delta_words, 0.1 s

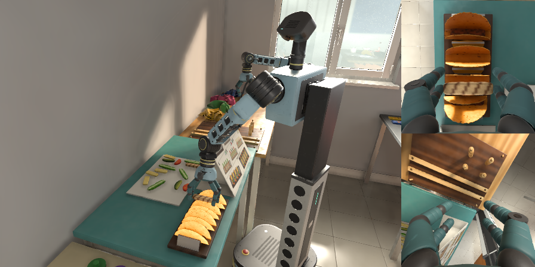R 288 481 1675, 0 100 0, 100 0 8, 53, tips 19 -35 131, 19 35 131, -19 35 131, -19 -35 131. L 17 680 863, -10 95 -29, -94 0 33, 82, tips 19 50 131, 19 -48 132, -19 -54 131, -19 55 131. Base. Camera 1629, 0 42 91, 100 -1 0

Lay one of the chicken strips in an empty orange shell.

R right 0 tipaway 0 open 1t500500500i500500500m500500500r500500500 L down 15 away 1 close 1i500500500m500506501r500494501 B500500500
